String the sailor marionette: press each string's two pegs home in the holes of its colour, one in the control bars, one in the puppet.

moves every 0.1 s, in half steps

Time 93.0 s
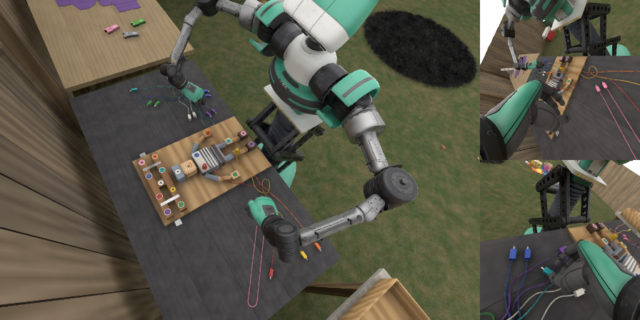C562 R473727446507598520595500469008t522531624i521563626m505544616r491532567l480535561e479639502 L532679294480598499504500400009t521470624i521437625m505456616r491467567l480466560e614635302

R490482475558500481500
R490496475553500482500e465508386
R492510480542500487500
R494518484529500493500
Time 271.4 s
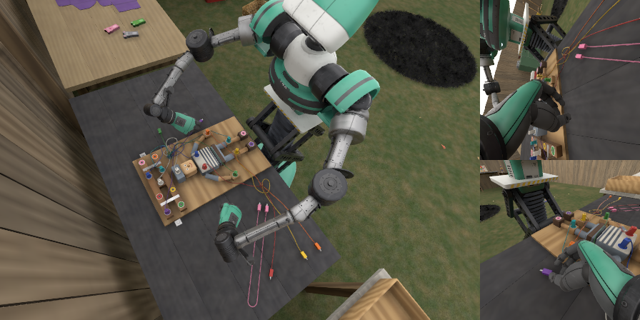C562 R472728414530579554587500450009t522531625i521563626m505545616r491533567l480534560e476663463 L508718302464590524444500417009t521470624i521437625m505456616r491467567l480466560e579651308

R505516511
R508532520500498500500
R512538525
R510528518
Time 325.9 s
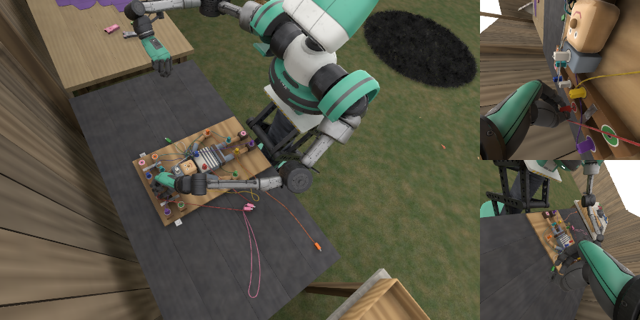C562 R440679437489598483583500444011t522531624i521563626m505550620r491533567l480534560e483643508 L445719324441571460556500417002t521466626i521442626m505456616r491467567l480466560e568680329

Li500504499
hold
Lt499499499i500501499m500500498
Lt498499499i501500500
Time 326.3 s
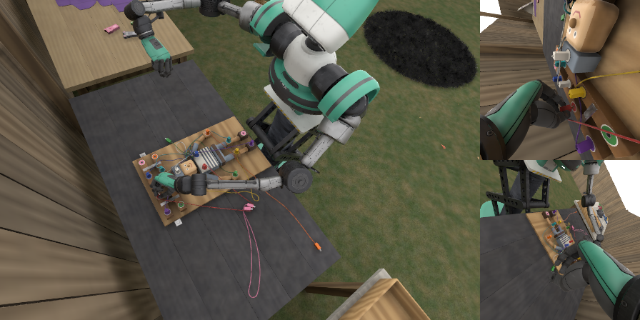C562 R439679437489598484583500444011t522531624i521563626m505550620r491533567l480534560e483643508 L444719324442571460556500417002t522465625i521441627m505455617r491467567l480466560e568680329

Lm500501498
Lt499497499i501502499m500501500
Lt501495499i500501499
Lt501494499
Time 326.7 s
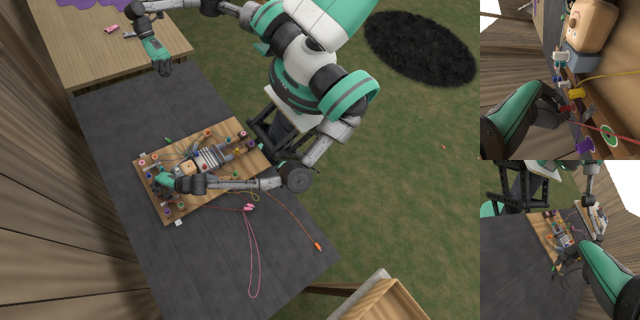C562 R439679437489598484583500444011t522531624i521563626m505550620r491533567l480534560e483643508 L444719324442571460556500417003t521466625i522440626m505455616r491467567l480466560e568680329

L500500500
L502502501
L505504503
L508506506
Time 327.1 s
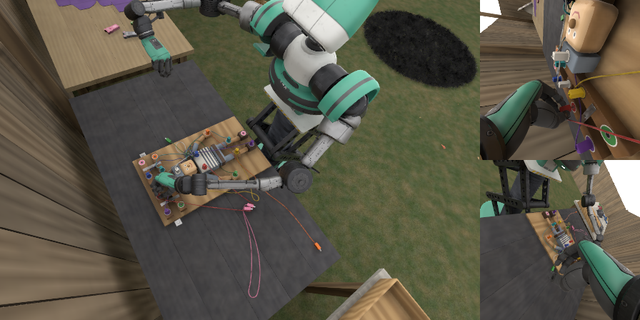C562 R440679437489598484583500444011t522531624i521563626m505550620r491533567l480534560e483643508 L445719324441571460556500417002t522465625i522440626m505455616r491467567l480466560e568680329

hold
Lt499499500m500500501
Lt499498500m500499502
Lt499497499
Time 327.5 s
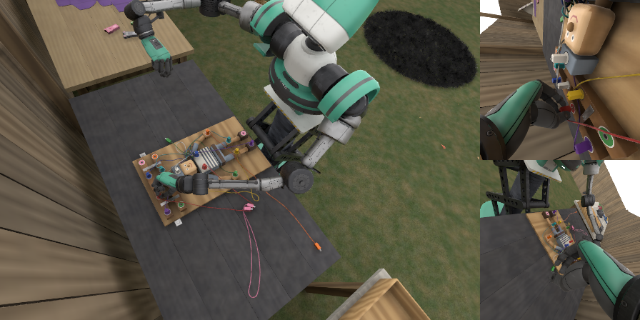C562 R440679437489598484583500444011t522531624i521563626m505550620r491533567l480534560e483643508 L446720325441570460556500417003t521466625i522440626m505456615r491467567l480466560e569681329

Lt501495499m500498503
Lt502494498
Lt504507499i500498500m500497502
Lt504506499i500497500m500496502
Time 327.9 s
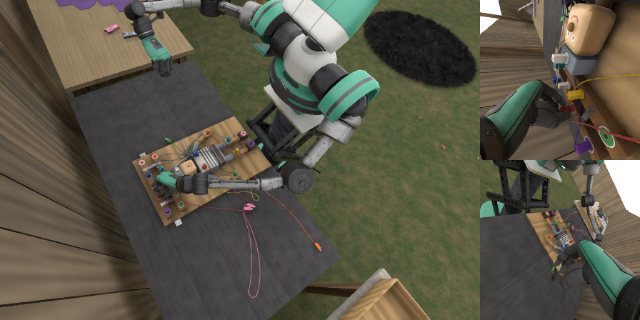C562 R440679437489598484583500444011t522531624i521563626m505550620r491533567l480534560e483643508 L445720325441570460556500417004t523466625i522439626m505456616r491467567l480466560e569681329

L500506500t504507499i500497500
Lt499505500i500499500m500497501
Lt498502501i500501500
Lt497500501
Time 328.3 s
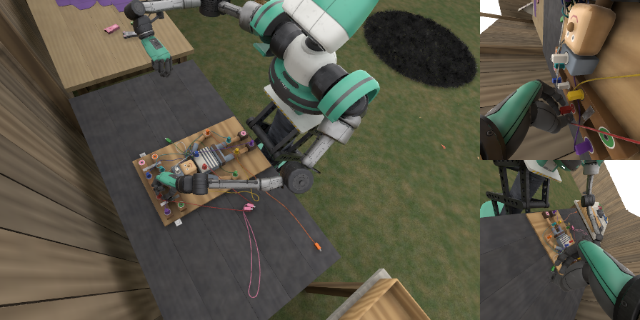C562 R440679437489598483583500444011t522531624i521563626m505550620r491533567l480534560e483643508 L445720325441570460556500417013t525474624i522437626m505455616r491467567l480466560e569681329

Lm500499502
Lm500500502
Lm500501501
hold
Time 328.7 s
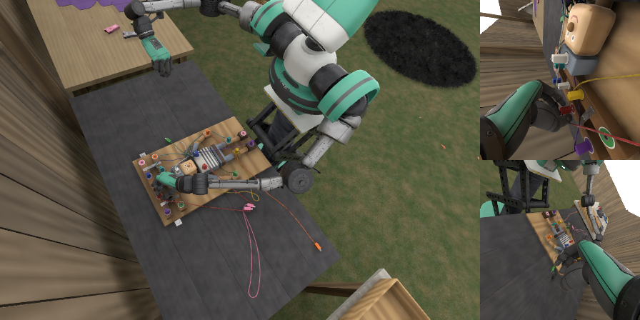C562 R440679437489598483583500444011t522531624i521563626m505550620r491533567l480534560e483643508 L445720325441570460556500417011t523473625i522438626m505456616r491467567l480466560e569681329

hold
hold
L501506498m499497502
L500510500m499496502
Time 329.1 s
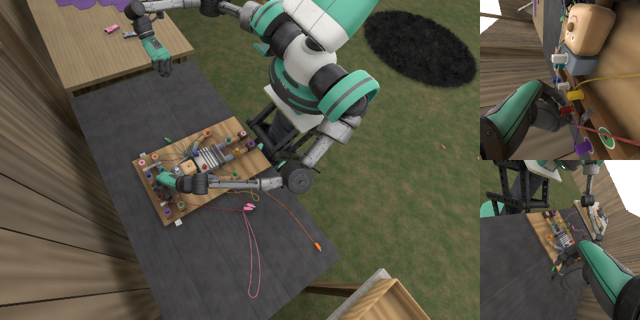C562 R440679437489598483583500444011t522531624i521563626m505550620r491533567l480534560e483643508 L445720325441570460556500417011t523473625i522438626m505457616r491467567l480466560e569681329

L498512499m499495502
L500514500m499494503
L500514500m500493505
L500516500m501493506
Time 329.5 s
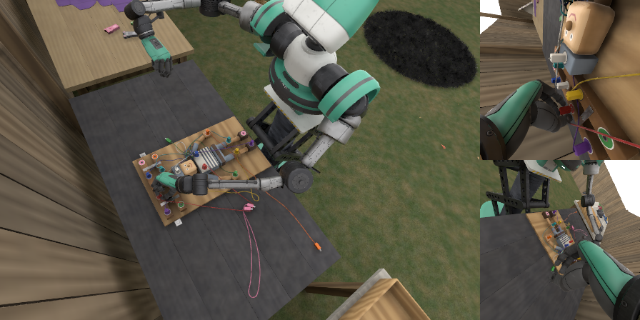C562 R440679437489598483583500444011t522531624i521563626m505550620r491533567l480534560e483643508 L445720325441570460556500417011t523473625i522438626m505456615r491467567l480466560e568681329

L500520500m502493507
L500522500m502493507
L500520500m501494507
L501522498m499494506
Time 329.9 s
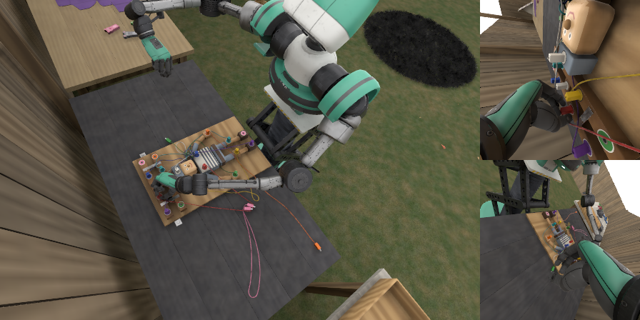C562 R440679437489598483583500444011t522531624i521563626m505550620r491533567l480534560e483643508 L444721325440570460556501417011t523473625i522438626m505456616r491467567l480466560e568681330

L499526497m498493506
L499528497m498491506
Lm496489506
L502522497m496486508
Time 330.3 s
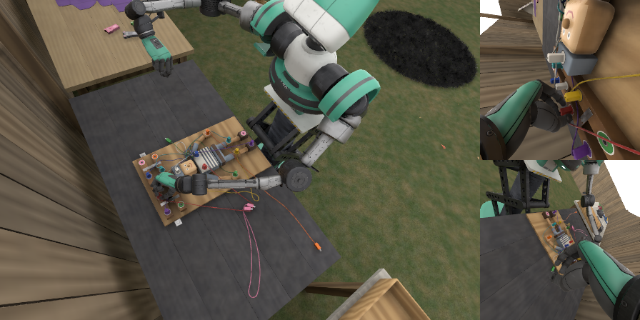C562 R440679437489598483583500444011t522531624i521563626m505550620r491533567l480534560e483643508 L444721325440569460556500417010t523473625i522438626m505458615r491467567l480466560e567681330

L509498497m497484509
L514476497m500482511
L510474499m501485509
Lm503503499
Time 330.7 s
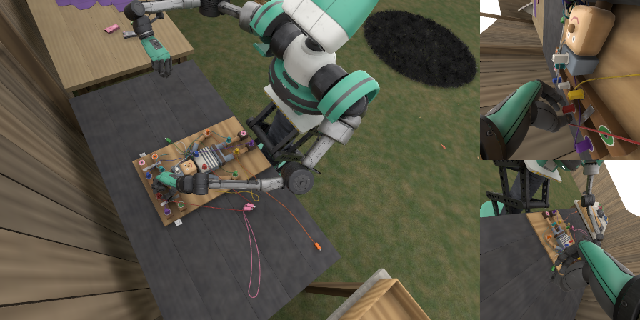C562 R439679436489598484583500444011t522531624i521563626m505550620r491533567l480534560e483644508 L446719325441571460556500417019t523473625i522438626m504440625r491467567l480466560e569681328

Li500501500m501512494
Li500502500m500513493
Li500503500m499508495
Lm500504497
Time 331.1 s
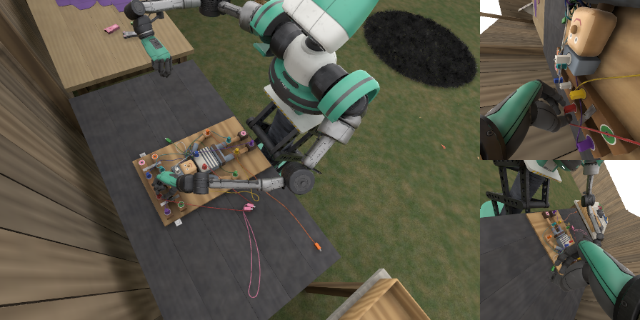C562 R440679437489598483583500444011t522531624i521563626m505550620r491533567l480534560e483643508 L446718325441571460556500417012t523473625i522438627m505454618r491467567l480466560e570681328

Li500503499
hold
Li500502498
L506492502i499499500
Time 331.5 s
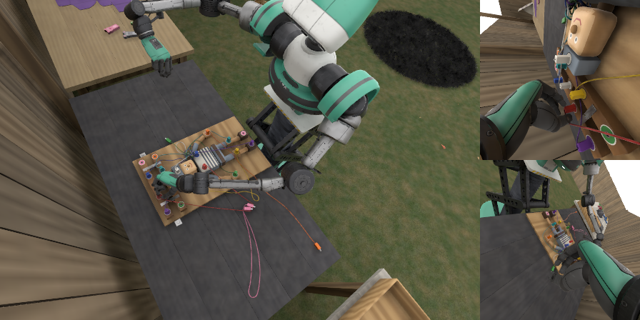C562 R439679437489598483583500444011t522531624i521563626m505550620r491533567l480534560e483643508 L446718325441571460556500417011t523473625i522439626m505455616r491467567l480466560e570681328

L514480507i499498500
L523462515
L528446519t499498500
L524434518
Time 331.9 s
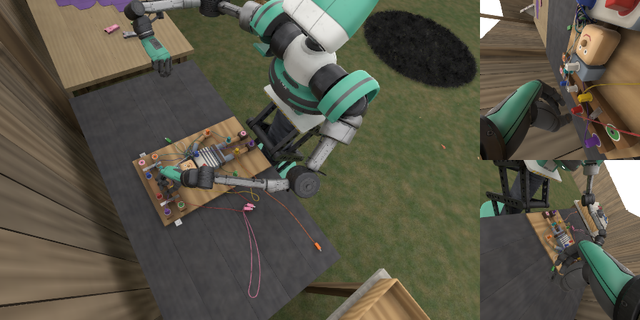C562 R439679436489598484583500444011t522531624i521563626m505550620r491533567l480534560e483643508 L450712327441571460556500417011t523472625i521437626m505455616r491467567l480466560e574681325

L517432511t499498500
L508442506t499498500
L505458503
L502476501
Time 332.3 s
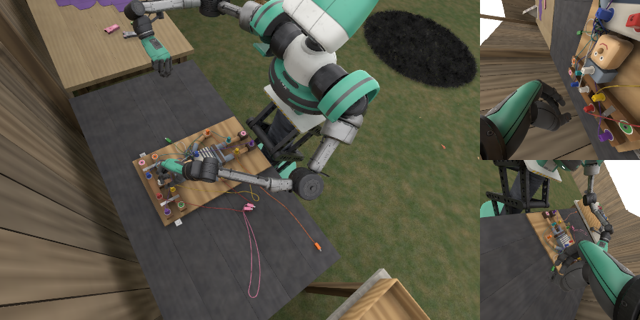C562 R439679437489598484583500444011t522531624i521563626m505550620r491533567l480534560e483643508 L453700329441571460556500417008t522470625i521437626m505455616r491467567l480466560e575678322

L500486500
L500496500
hold
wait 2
L501502503501498498500e501494496
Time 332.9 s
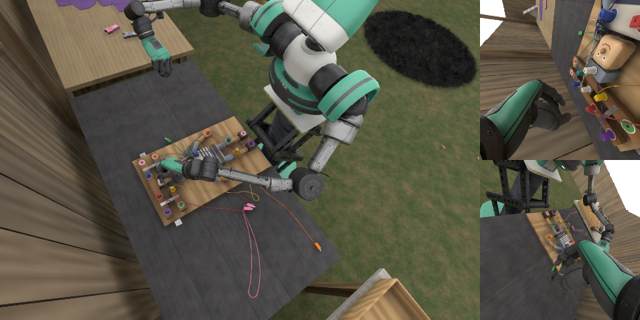C562 R439679437489598484583500444011t522531624i521563626m505550620r491533567l480534560e483643508 L453699329442571461556500417008t522470625i521437626m505455616r491467567l480466560e575678322

L500502507504496498500e499494497
L501504513508494496500e497496498
L500506522513490494500e493498503
L500508526517488492500e491498503
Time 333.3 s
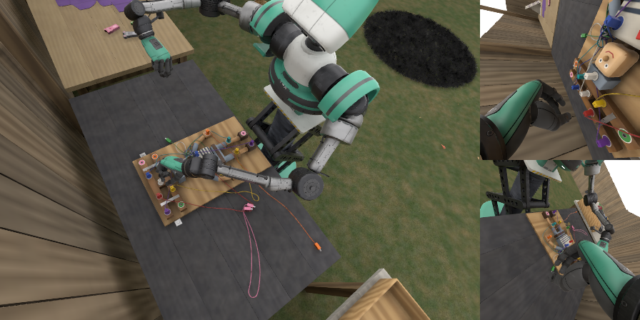C562 R439679437489598484583500444011t522531624i521563626m505550620r491533567l480534560e483644508 L453700331445574462559502420008t522470625i521437626m505455616r491467567l480466560e574677322

L499506531518484490500e489496505
L501510534522480488500e488496504
L500510540525476488500e485494505
L501512546526474486500e484494506
